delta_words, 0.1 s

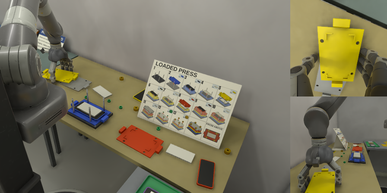R -467 764 1251, 0 100 0, 26 0 97, 130, tips 0 -78 176, 30 76 178, 0 76 178, -30 76 178. Base. Camera 794, 4 58 81, 100 -7 0

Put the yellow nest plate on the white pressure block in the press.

R right 0 close 17t500511500i500490500m500490500r500489500 B500500500
